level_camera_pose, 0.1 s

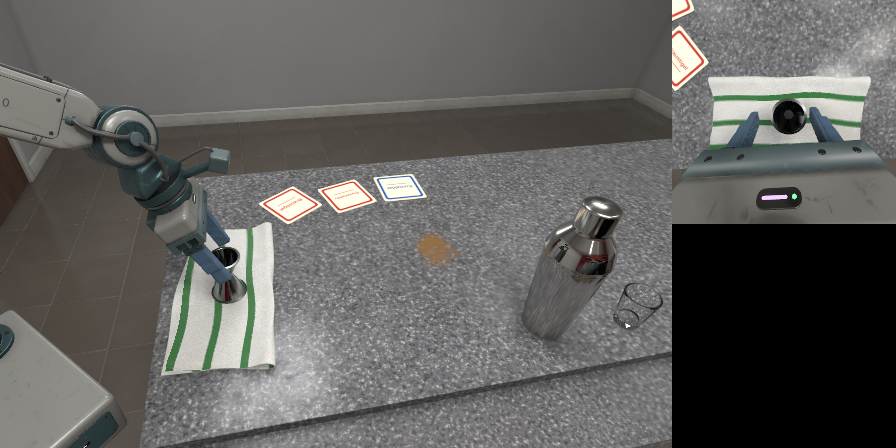R -161 445 473, 39 92 9, 21 0 -98, 72. Camera 518, 2 63 78, 100 -3 0
R460611368539592509521500402072

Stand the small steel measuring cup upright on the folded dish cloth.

R457604368539592509522500402072
